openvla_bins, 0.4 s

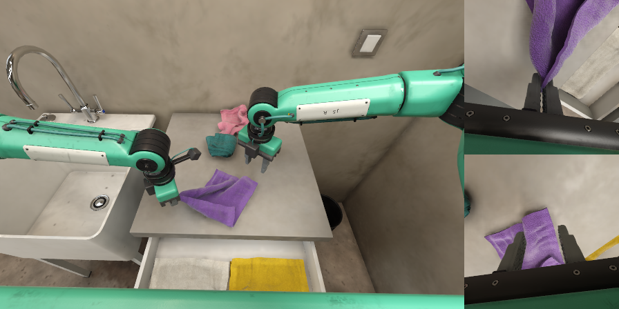R 74 30 607, 1 66 75, 79 45 -40, 46. L -170 131 565, -1 67 75, 41 68 -61, 4. Base. Camera 1459, 0 -66 -75

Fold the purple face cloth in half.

101 124 136 127 125 125 108 110 134 130 128 130 129 0 128 128 128
